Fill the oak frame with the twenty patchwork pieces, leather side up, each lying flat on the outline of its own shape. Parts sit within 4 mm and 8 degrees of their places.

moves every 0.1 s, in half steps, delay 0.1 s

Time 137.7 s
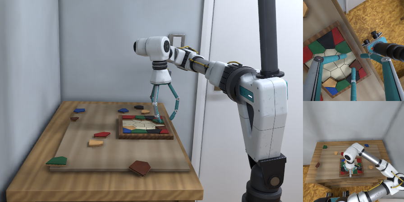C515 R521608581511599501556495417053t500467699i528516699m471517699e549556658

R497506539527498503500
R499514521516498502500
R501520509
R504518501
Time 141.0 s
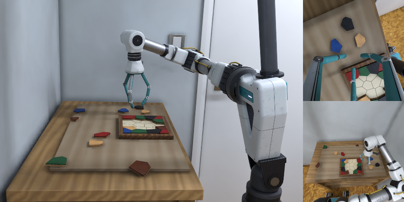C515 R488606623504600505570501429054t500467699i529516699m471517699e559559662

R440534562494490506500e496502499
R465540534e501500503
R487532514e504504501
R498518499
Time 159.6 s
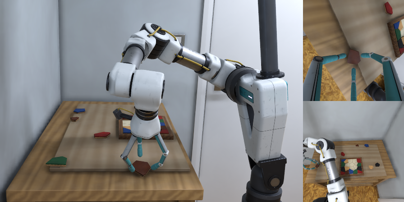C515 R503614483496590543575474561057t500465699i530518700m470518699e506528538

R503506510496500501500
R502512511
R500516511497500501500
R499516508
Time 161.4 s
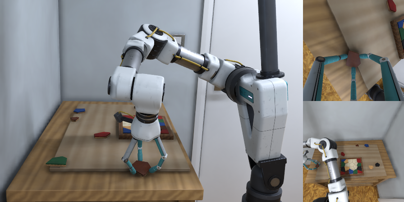C515 R503618485495591541575476562046t500471700i525515700m474515700e505529541

R501478498
R501456503500498500500t500505499
R502440524498484493500
R501438551495468485500
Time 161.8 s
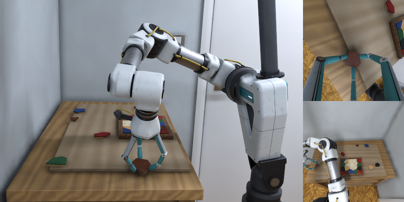C515 R502615485495591541575476562045t500472700i525515700m475515699e505527542

R497450588491444476500
R495464617488426468500
R495478636486416468500
R495490640484412467500e494522687
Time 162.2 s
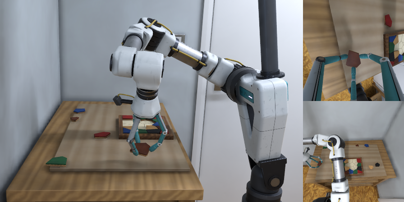C515 R502606498496593535549471582045t500472700i525515700m475515699e503523561

R495496640485410469500e507534687
R494496638487408472500
R495498636485406476500
R495496636484406480500
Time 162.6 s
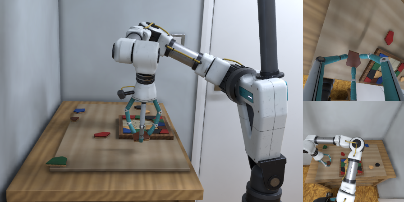C515 R500605523497597523493477597045t500472700i525515700m475515699e503529595

R497498637483406481500e571558671
R497496637484404484500e587558662
R495498636485404488500e603558653
R495500634484406490500
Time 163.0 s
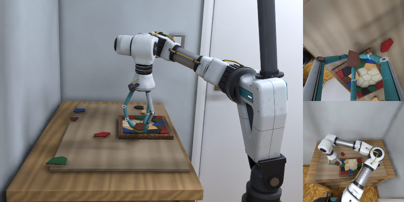C515 R499605547499599511438491578045t500472700i525515700m475515699e515539626

R496506613486420493500
R500518585489438496500
R499524546494464500500
R500528519500484500500
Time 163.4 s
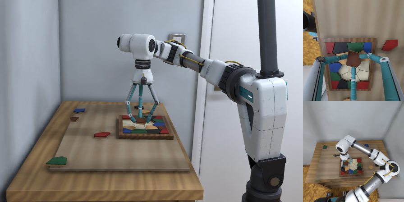C515 R498607568500600500407500538045t500472700i525515700m475515699e533549647

R499518502i494495498m504496499
R501508496
hold
hold
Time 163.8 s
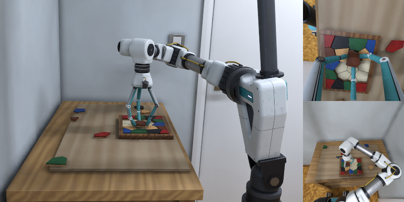C515 R498611571500600500405500531045t500472700i525514700m474514699e535552649

R501498496500498500500
R502500494
R502502494
R502504494
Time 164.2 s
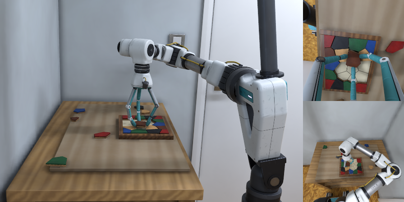C515 R498611570500600500405500531045t500472700i524514700m474514699e535552649

R503504497
R503504499
hold
hold
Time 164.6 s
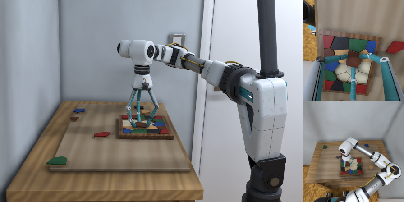C515 R498612570500600500405500530045t500472700i524514700m474514699e535552649

hold
Rt500504499i496497499m504498499
Rt500501500i499499500m501499500
Rt500499500i501500500m499500500
Rt500499500i501501500m499501500
Rt500498500i502501500m498501500
Rt500498500i502501500m498501500
Rt500495500i505503500m496502500
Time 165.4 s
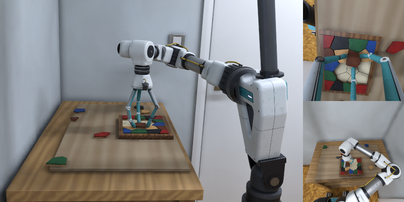C515 R498612570500600500405500530048t500470700i526515700m473515700e535552649

Ri505503500m498502500
Ri505502500
Ri501500500
hold
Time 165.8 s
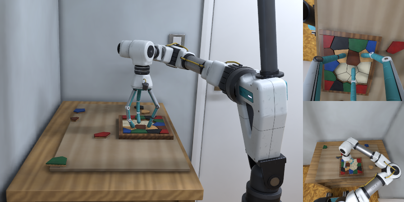C515 R498612570500600500405500531058t500465700i532518700m470517700e535552649

hold
R503478497t500502500i498499500m502499500
R498460495500498500500t500507498i492495498m508495498
R480456485500490500500t500514497i483490496m517490496
R455466471500480500500t500499500i501500500m498501500e464480468
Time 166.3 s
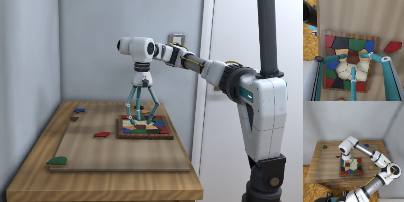C515 R498608570500600500405500530045t500470698i526514698m476514698e535551649

R421482453500466500500m492505502e443480450
R394490440500454500500
R378496430499448502500
R378502430499448502500
